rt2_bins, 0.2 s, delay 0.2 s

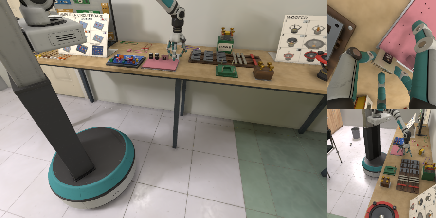R 743 -106 819, 0 0 -100, -30 95 0, 46, tips 0 -32 146, 93 -30 143, 19 27 147, -16 23 145, -94 -30 143. Base. Camera -81 -889 1239, 52 58 -63, 74 -67 -1

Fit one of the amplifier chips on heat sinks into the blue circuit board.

0 127 127 128 128 128 128 204 128 128 128 128 128 128 128 128 128 128 128 128 128 128 128 128 128 128
